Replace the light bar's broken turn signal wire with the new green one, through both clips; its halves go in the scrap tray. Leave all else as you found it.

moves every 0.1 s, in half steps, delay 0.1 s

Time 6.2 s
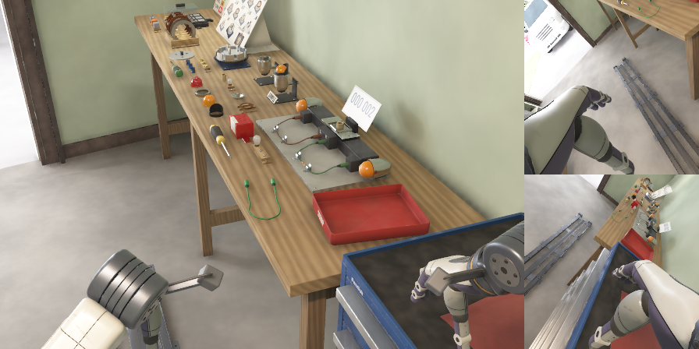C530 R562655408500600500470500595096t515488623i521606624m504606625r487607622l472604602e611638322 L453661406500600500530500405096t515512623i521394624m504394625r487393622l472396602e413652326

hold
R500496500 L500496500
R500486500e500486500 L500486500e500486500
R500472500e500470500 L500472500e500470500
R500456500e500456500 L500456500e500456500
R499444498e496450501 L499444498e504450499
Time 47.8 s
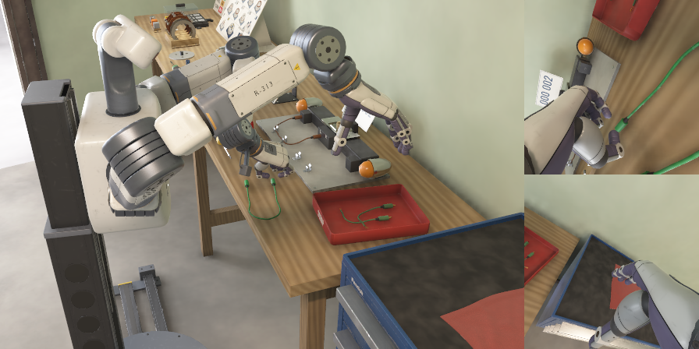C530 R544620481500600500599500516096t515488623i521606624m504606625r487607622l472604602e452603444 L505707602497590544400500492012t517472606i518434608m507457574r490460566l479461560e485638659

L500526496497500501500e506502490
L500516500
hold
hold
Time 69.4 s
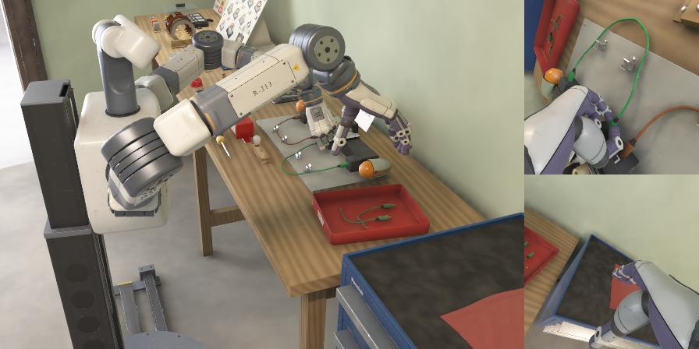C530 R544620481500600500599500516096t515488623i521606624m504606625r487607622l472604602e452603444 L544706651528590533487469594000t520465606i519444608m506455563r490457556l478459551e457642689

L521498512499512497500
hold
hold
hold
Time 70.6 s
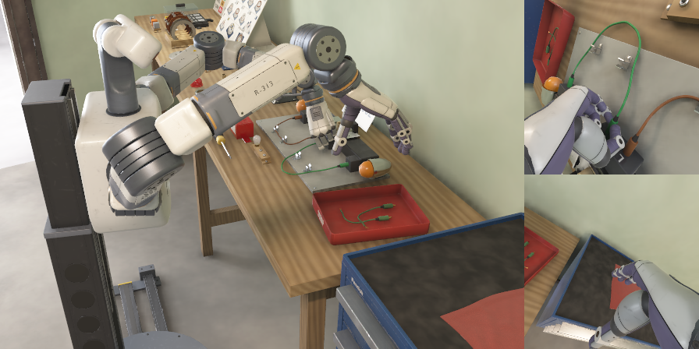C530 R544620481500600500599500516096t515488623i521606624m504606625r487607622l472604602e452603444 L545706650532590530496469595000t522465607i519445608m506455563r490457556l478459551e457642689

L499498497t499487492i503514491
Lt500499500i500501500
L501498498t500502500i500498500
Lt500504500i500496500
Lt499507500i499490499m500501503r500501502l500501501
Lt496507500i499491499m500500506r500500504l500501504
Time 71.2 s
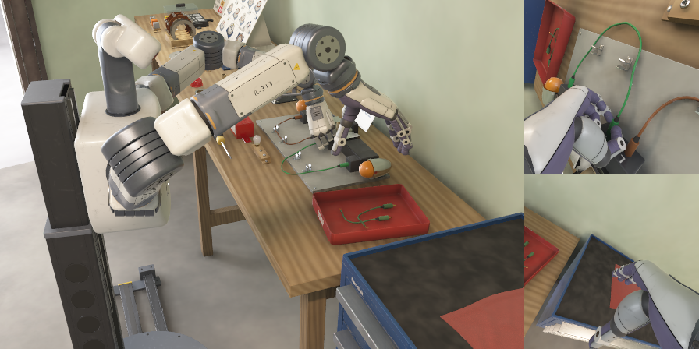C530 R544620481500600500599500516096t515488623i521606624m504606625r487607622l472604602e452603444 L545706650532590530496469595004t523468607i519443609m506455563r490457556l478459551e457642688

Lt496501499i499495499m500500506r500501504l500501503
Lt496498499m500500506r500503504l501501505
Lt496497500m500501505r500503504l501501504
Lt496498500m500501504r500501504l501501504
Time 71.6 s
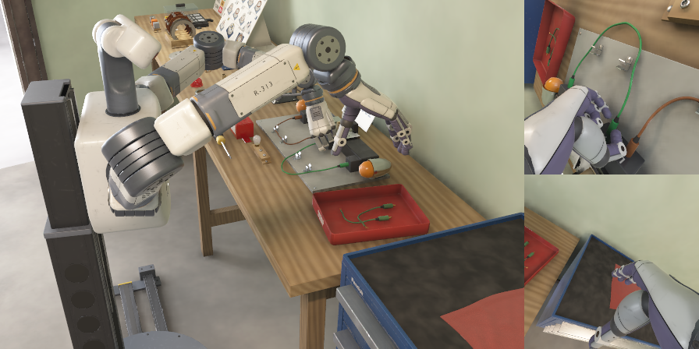C530 R544620481500600500599500516096t515488623i521606624m504606625r487607622l472604602e452603444 L544706650532590530496469595012t520472606i517435608m506456570r490458561l478460555e457642688

L503490499t496498500m500500502r500499503l500500502
L501472498500498500500m500500501r500500502
L489466491495492501500t496499500m500500501r500500502l500500501
L466476478487480502500
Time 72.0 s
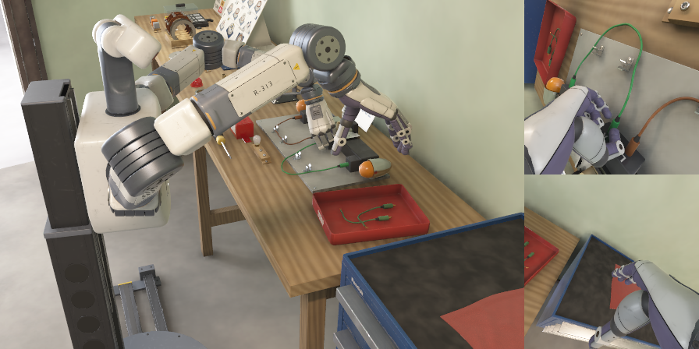C530 R544620481500600500599500516096t515488623i521606624m504606625r487607622l472604602e452603444 L544704650532590530495469595008t518469606i517435608m506457573r490459565l478461559e457641689

L442494464482472503500t501501500e454492524
L433500456478466501500
L429504454478464501500
L429504454476462502500
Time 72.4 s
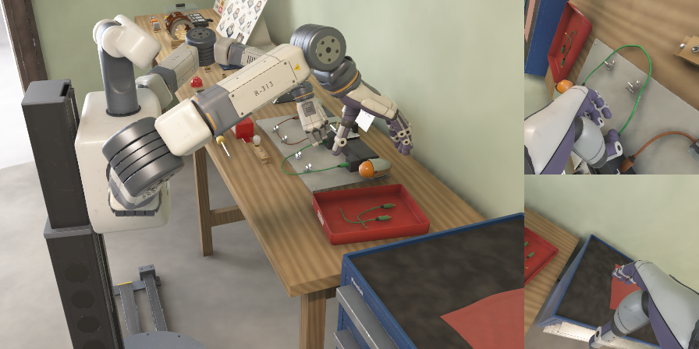C530 R544620481500600500599500516096t515488623i521606624m504606625r487607622l472604602e452603444 L537701645527592527483477596009t516469606i517435608m506457574r490460566l479461560e450640692

L428504456477464503500
L428504456477464503500
L434508459478466501500e451504516
L444516465481470501500e461504512
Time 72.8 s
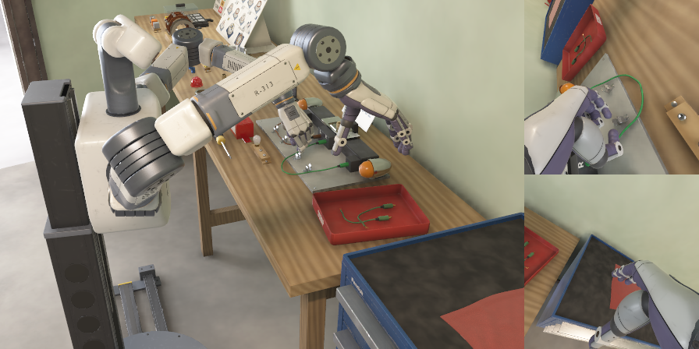C530 R544620481500600500599500516096t515488623i521606624m504606625r487607622l472604602e452603444 L522702635520596518458492590009t517470606i517435608m506457574r490460566l479461560e439642697

L463528476487480502500e476510509
L482536487492490502500
L494540494
L500538500
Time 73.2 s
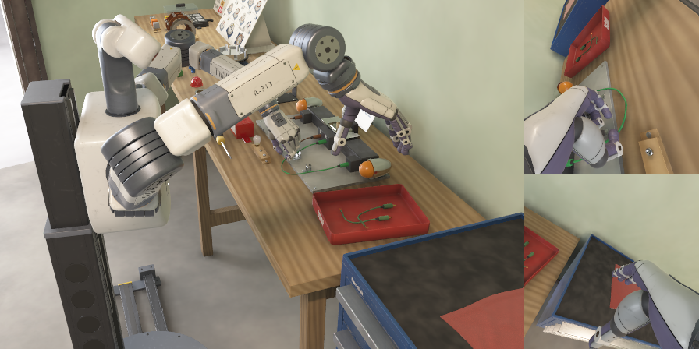C530 R544620481500600500599500516096t515488623i521606624m504606625r487607622l472604602e452603444 L514706630518598512446499584009t517470606i517435608m506457574r490460566l479461560e434643699

L500528500
L499516502
hold
hold
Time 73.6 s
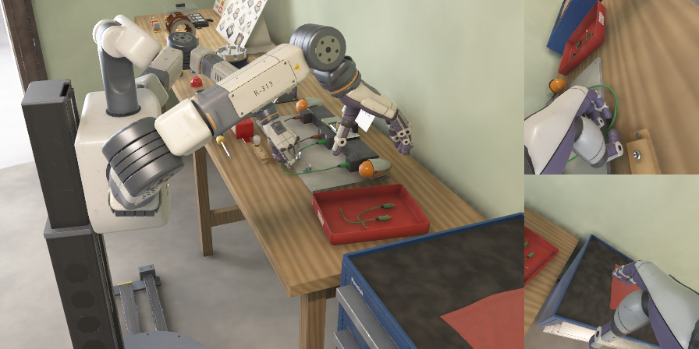C530 R544620481500600500599500516096t515488623i521606624m504606625r487607622l472604602e452603444 L514712630517598511445500584009t517470606i518435607m506457574r490460566l479461560e435645699

hold
hold
Lt501495500i501505500
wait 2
Li500504501
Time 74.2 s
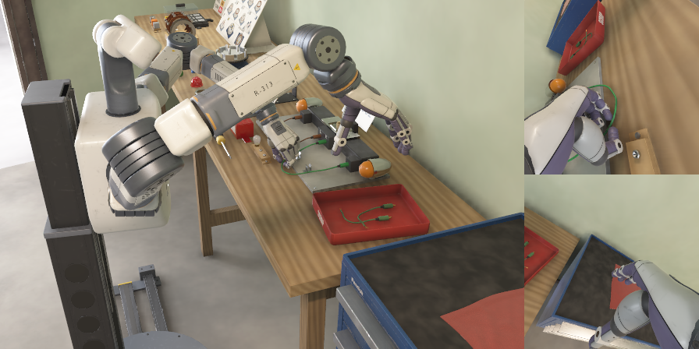C530 R544620481500600500599500516096t515488623i521606624m504606625r487607622l472604602e452603444 L513712630517598511445500584003t518466606i518439607m506457574r490460566l479461560e435645699

Li500504501
Lt499499500i500504501
Lt500498500i501505500
Lt500497500i501505500
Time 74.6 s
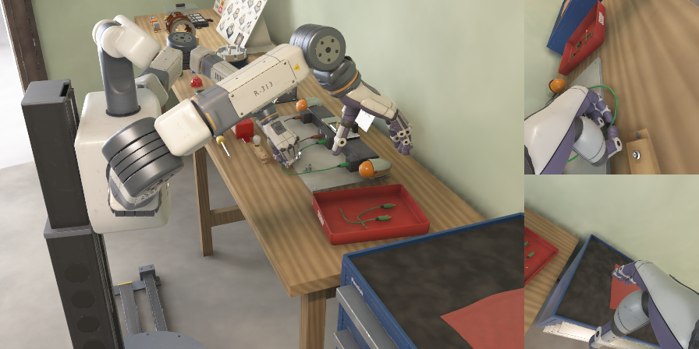C530 R544620481500600500599500516096t515488623i521606624m504606625r487607622l472604602e452603444 L514712630517598511445500584000t518465606i518443608m506457574r490460566l479461560e435645699

Lt500497500i501505500
Lt500497500i500505500
Lt500496499i500505499
Lt500495499i500505498
Lt500499499i500501499
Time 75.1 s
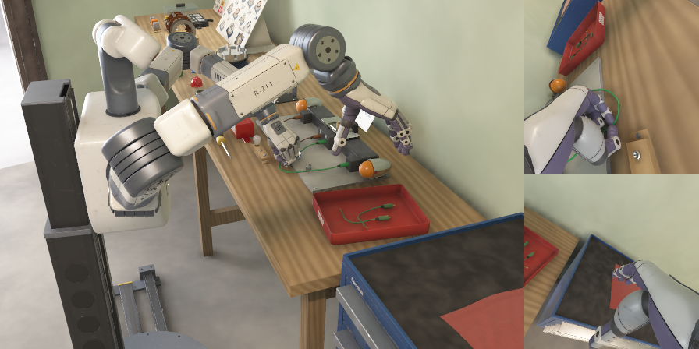C530 R544620481500600500599500516096t515488623i521606624m504606625r487607622l472604602e452603444 L513712630517598511445500584000t517462607i519448608m506457574r490460566l479461560e435645699

Lt501497498i501504498m500500499r500500499l500500499
Lt501495497i501506497m500500497r500500497l501500497
hold
Lm500500497r500500497l501499497
Lm500500497r500500497l501500497
Lm500500497l500500498
Lm500500497r500500497l500500498
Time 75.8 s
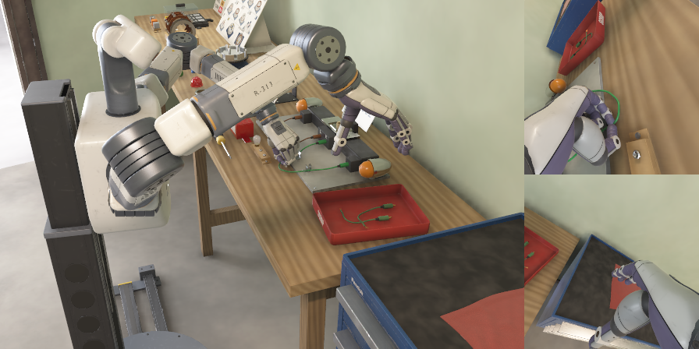C530 R544620481500600500599500516096t515488623i521606624m504606625r487607622l472604602e452603444 L514712630517598511445500584000t517462607i519449608m507457570r490460562l479460556e435645699

Lm500500497r500500497l500500498
Lm500500497l500499498
L502502501500496500500m500500497r499499498l500499498
L502500501500490500500m500500497
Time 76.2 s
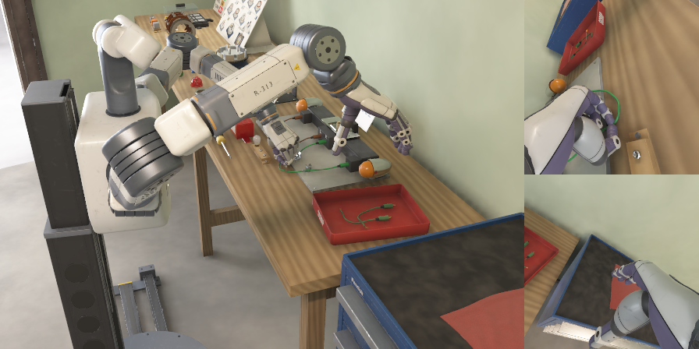C530 R544620481500600500599500516096t515488623i521606624m504606625r487607622l472604602e452603444 L514712630517598511445500584000t517462607i519449608m507457566r491460558l479460553e435645699

L501496503500482500500m500499498r500499498l500499499
L501492505500474500500r500499499l500499499
L501490505502466501500i501504498m500499499
L500488507502462501500t500497498i500503498m500500501r500499500
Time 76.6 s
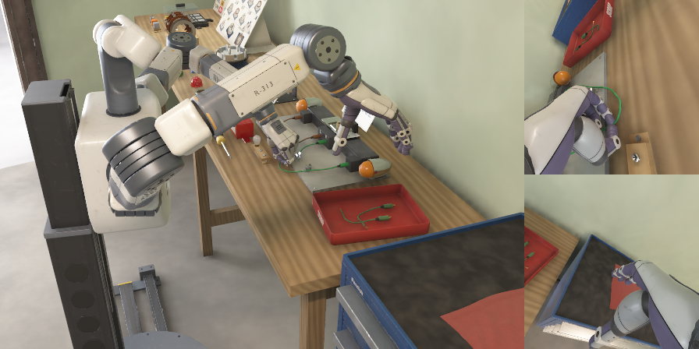C530 R544620481500600500599500516096t515488623i521606624m504606625r487607622l472604602e452603444 L514711631515598513435500576000t517462607i519449608m507456563r490459557l478459551e434645699

L502488508501460498500m500500503r500499502l501501502
L503488511501460498500r500500502
L501492514500458500500m500500503r500500503l500501503
L499494518500458500500e503490499
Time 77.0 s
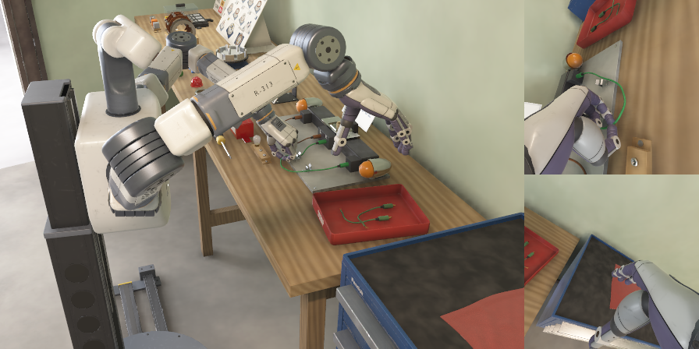C530 R544620481500600500599500516096t515488623i521606624m504606625r487607622l472604602e452603444 L514709632512598517417500556000t517462606i519449608m507456566r490458559l479459553e434645699

L499496522500458500500r500500501
L497496526500460500500m500500501
L497496529500460500500
L497496529500460500500
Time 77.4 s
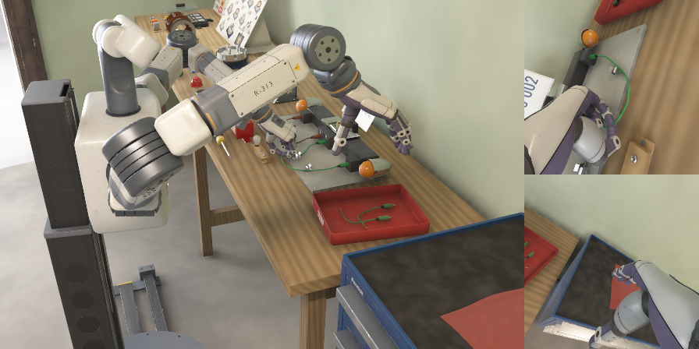C530 R544620481500600500599500516096t515488623i521606624m504606625r487607622l472604602e452603444 L513708637507598519405500532000t517462606i519449608m507456567r490458560l478460555e435644699

L499492522502458501500
L502488517502458501500
L505482512502458501500
L506480510500460500500
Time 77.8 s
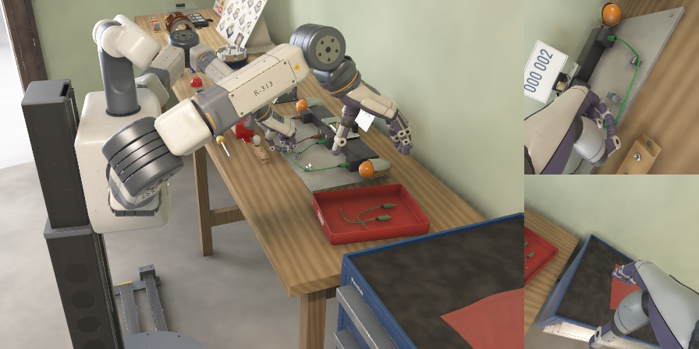C530 R544620481500600500599500516096t515488623i521606624m504606625r487607622l472604602e452603444 L513706641501598521400500505000t517462606i519449608m507456568r490458560l478460555e437643698

L511480509500462500500e532474484
L516482512500464500500
L529486514502468501500
L540492519502474501500t500497499
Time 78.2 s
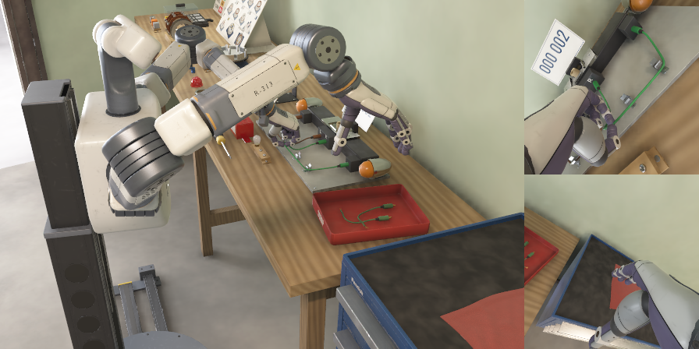C530 R544620481500600500599500516096t515488623i521606624m504606625r487607622l472604602e452603444 L515703643496598520402500480000t517462606i519449607m507456568r490458560l478460555e443639695

L543502518500480500500
L532516516500488500500
L516526512
L505530507t501496498
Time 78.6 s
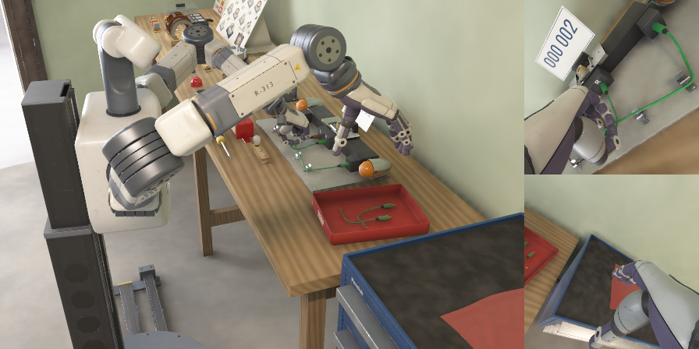C530 R545620481500600500599500516096t515488623i521606624m504606625r487607622l472604602e452603444 L522704646493598520405499469000t518462606i519449608m507456568r490458560l478460555e449638692

L500530504i501504498m500500499r500500499l501500499
L498530503t501495498m500500498r500500498
L499524502m500500497l500499498
L499516502500500500500t500494498r499499498
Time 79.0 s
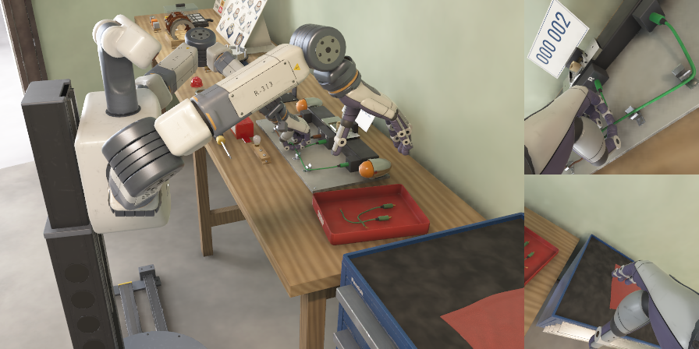C530 R544620481500600500599500516096t515488623i521606624m504606625r487607622l472604602e452603444 L522709646493598520405500469000t518462606i520450607m507456566r490458559l479460554e451640692

L499506502m500499498r499499498l500499498
hold
Lm500499499r500499498
hold
L500504500t500498498i500500498m500501502r500501501l501501501
Lt500504499i499493500m499501506r500504504l501502503
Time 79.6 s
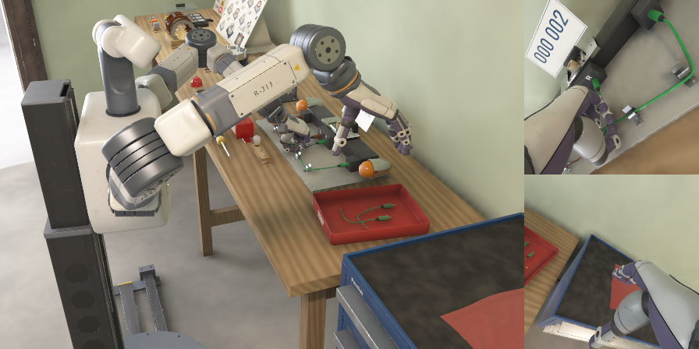C530 R544620481500600500599500516096t515488623i521606624m504606625r487607622l472604602e452603444 L522710646493598520405500468000t518461606i520450607m507455563r490457556l478458551e451641692

L501502498t499508500i498488500m499502508r500502508l500501505
Lt500508501i498488501m500501507r500501507l500501504
L502500497t499506501i498490502m500500505r500500505
L502498497t500502500i499493501l500500502
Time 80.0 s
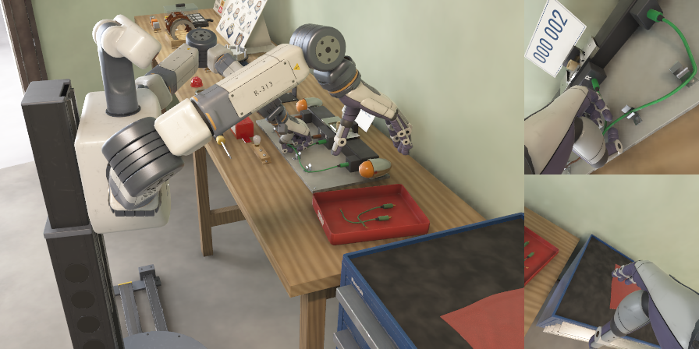C530 R544620481500600500599500516096t515488623i521606624m504606625r487607622l472604602e452603444 L522710646493598520405500468004t517468606i518440607m506457571r490460563l478460556e451641692

L502484497i499495501r500500502e499486497
L501470494t500499500i499497501l500500502
L503456479498504499500
L506460457500510500500t501496499i501503499r500500499l501501501
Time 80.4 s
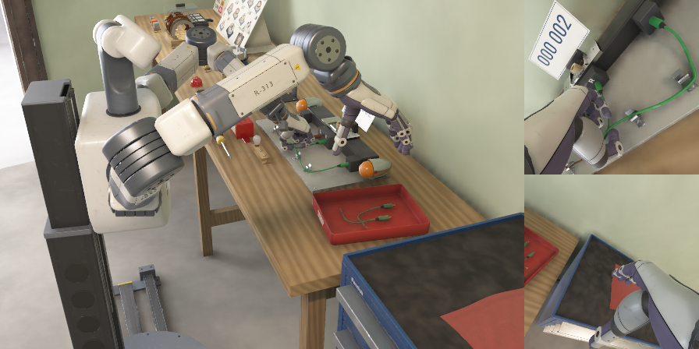C530 R544620481500600500599500516096t515488623i521606624m504606625r487607622l472604602e452603444 L523706645493598520405500469010t517470606i517433608m506456574r490460566l478460558e451639691

L511478434500516500500t501491496i502510496m500500497r500500497l501500498
L514502425500518500500t500501500i500503500m500500501r500499500l501500501e550486466
L511524442499514502500t500498499i500503499m500500499r500499500l501500500
L506536466500508500500t499505502i499497502m500500502r500500501l500500502
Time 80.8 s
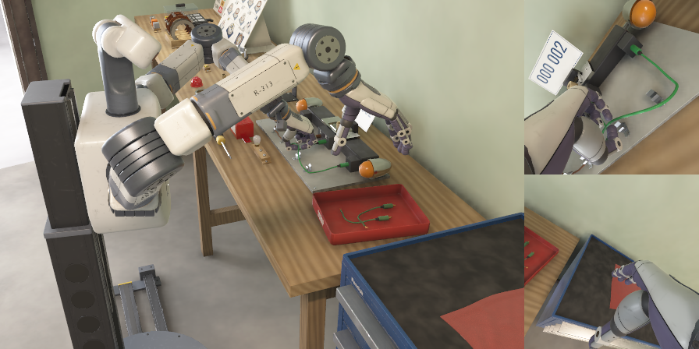C530 R544620481500600500599500516096t515488623i521606624m504606625r487607622l472604602e452603444 L525703633495598520402500478003t518466605i518439607m506457573r490460565l479461558e457636687

L502538489500504500500
L499532497
L500520500
hold
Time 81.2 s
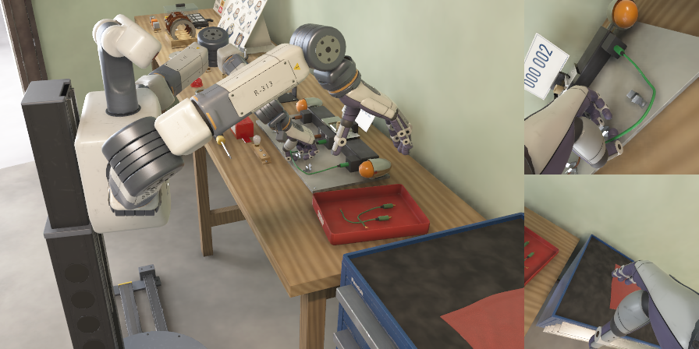C530 R544620482500600500599500516096t515488623i521606624m504606625r487607622l472604602e452603444 L525710631496598521402500481007t517469606i518437608m506456574r490460566l479461560e461638685

hold
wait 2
L500486500
L497470501
L484460500
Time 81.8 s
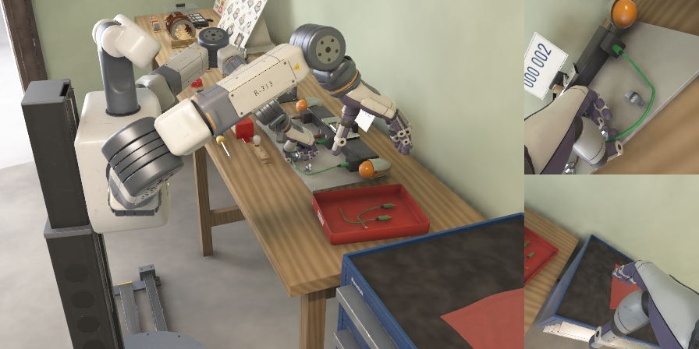C530 R544620481500600500599500516096t515488623i521606624m504606625r487607622l472604602e452603444 L525710630496598521402500481007t517469606i518437608m506456574r490460566l479461560e461638685

L469468498
L469496498e487492506
L480524498
L494538499
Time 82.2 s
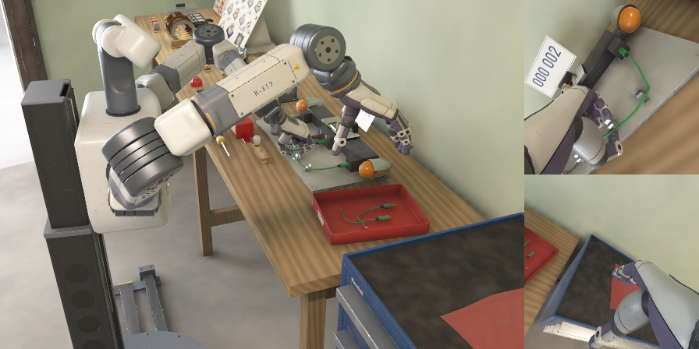C530 R544620481500600500599500516096t515488623i521606624m504606625r487607622l472604602e452603444 L521704630496598521402500481007t517469606i518437608m506456574r490460566l479461560e458636686

L498534499
L500520500
hold
hold
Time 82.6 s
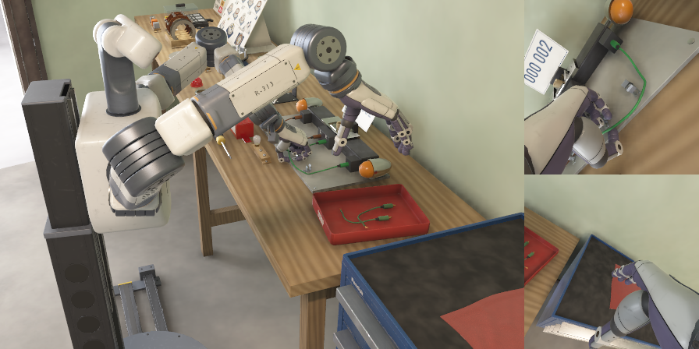C530 R545620481500600500599500516096t515488623i521606624m504606625r487607622l472604602e452603444 L520710630496598521402500481007t517469606i518437608m506457574r490460566l479461560e459638686

hold
hold
L499490502
L500476500
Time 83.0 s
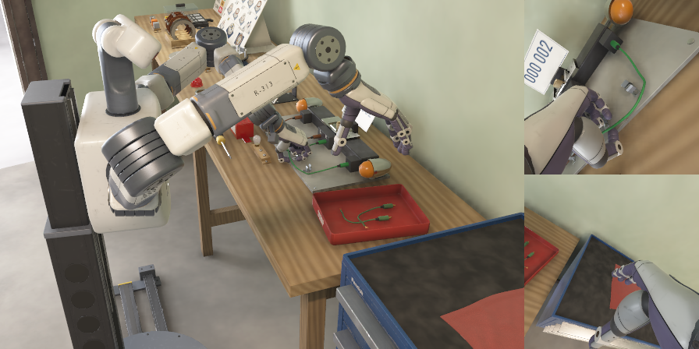C530 R544620481500600500599500516096t515488623i521606624m504606625r487607622l472604602e452603444 L520710630496598521402500481007t517469606i518437608m506456574r490460566l479461560e460638686

L498460492500496500500
L495456481500494500500
L493478468500490500500e524474475
L493508464500488500500e538488467
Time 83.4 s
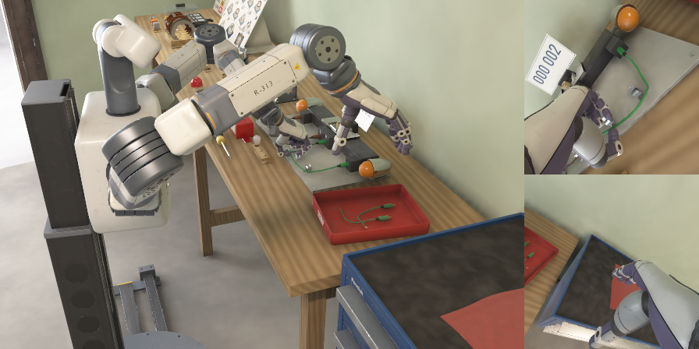C530 R544620481500600500599500516096t515488623i521606624m504606625r487607622l472604602e452603444 L519703628495598520402500478007t517469606i518437608m506456574r490460566l479461560e459636686

L494526471
L497528485
L499516497
L499508502
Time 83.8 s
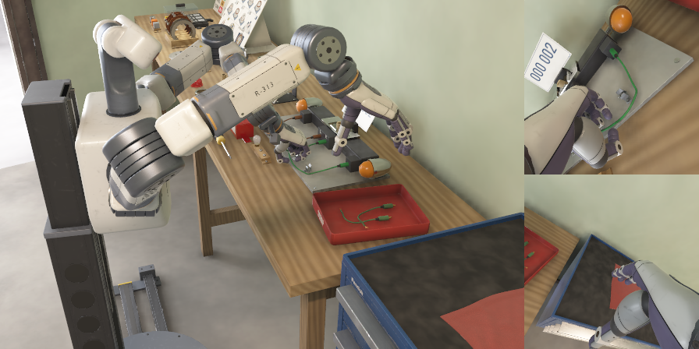C530 R545620481500600500599500516096t515488623i521606624m504606625r487607622l472604602e452603444 L518707623494598520404500474007t517469606i518437608m506456574r490460566l479461560e465635681

hold
hold
hold
Lt500495500i500505500
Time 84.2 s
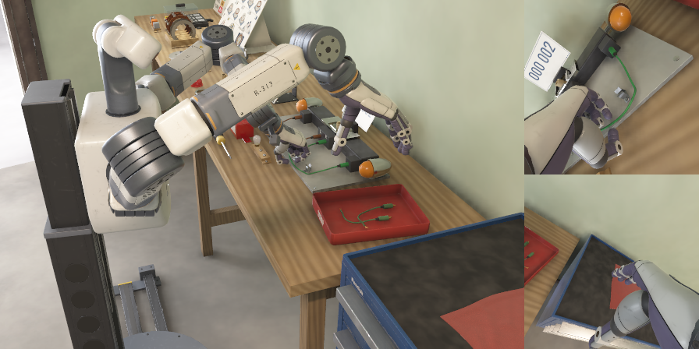C530 R544620481500600500599500516096t515488623i521606624m504606625r487607622l472604602e452603444 L518707623494598520404500474007t517469606i518437608m506456574r490460566l479461560e465635681

L500500500
Li501505500
Li501505500
Li500505500
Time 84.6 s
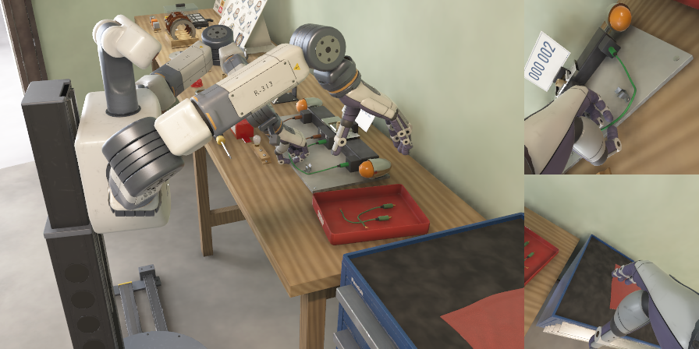C530 R544620481500600500599500516096t515488623i521606624m504606625r487607622l472604602e452603444 L518707623494598520404500474000t517464606i518442608m506456574r490460566l479461560e465635681

Lt500504500i500505499
Li500505499
Li501505499
hold
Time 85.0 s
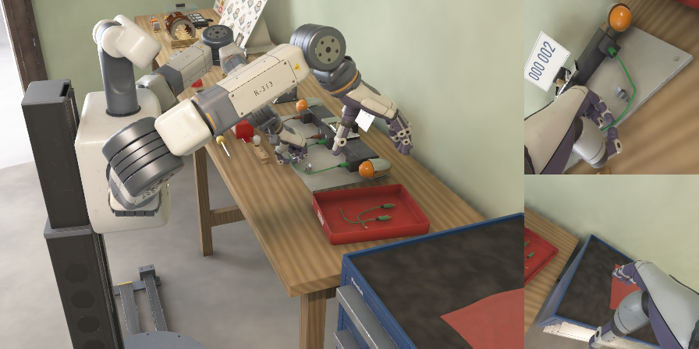C530 R544620481500600500599500516096t515488623i521606624m504606625r487607622l472604602e452603444 L518707623494598520404500474000t517467606i519448608m506457574r490460566l479461560e465635681

Li500504499
Lt500497499i500501499m500500499l500500499
Lt501494498i501503498m500500497r500500497l500500497
Li501503498l501500497
Lt501495499i501504498m500500497r500500497
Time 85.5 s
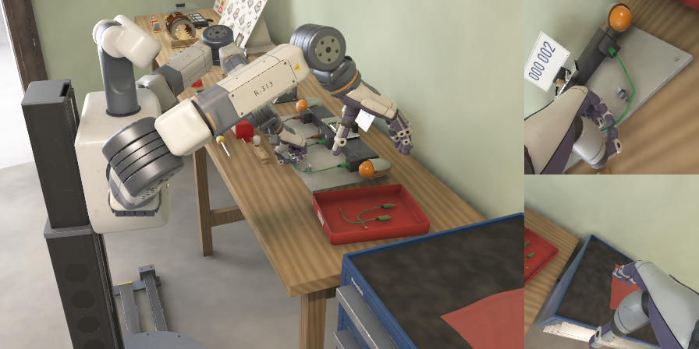C530 R544620481500600500599500516096t515488623i521606624m504606625r487607622l472604602e452603444 L518707623494598520404500474000t517466606i520450607m506456573r490460565l478461558e465635681

Lm500500497r500500497l501499498
Li500505497m500500497l501500498
Lt501495498m500500497r500500497l500500498
L503498499m500500497r500500497l500500498
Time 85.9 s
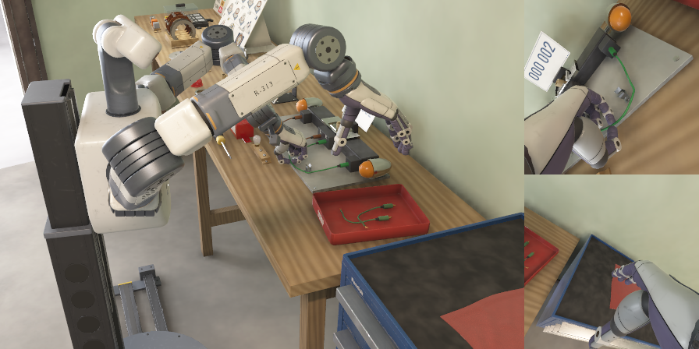C530 R544620481500600500599500516096t515488623i521606624m504606625r487607622l472604602e452603444 L518707623494598520404500474000t517465606i520450608m506456569r490460561l479460555e465635681

L517492494m500500497l500500498
L533486487500504500500m500500497r500499498l500499498
L541482469500506500500m500500497r500499498l500499498
L541480450500506500500m500499498
